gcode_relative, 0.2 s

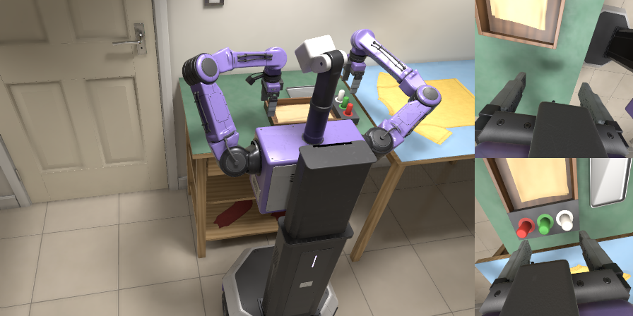R 501 -350 143, 1 0 -100, 100 -2 1, 85. L 401 38 141, 0 0 -100, -100 3 0, 94. Base. Camera -820 470 1087, 70 -19 -69, -20 -98 6

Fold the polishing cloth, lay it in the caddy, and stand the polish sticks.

T1 G91 G1 X-27.9 Y-4.9 Z16.0 A0.1 B0.1 C0.0 S94.0
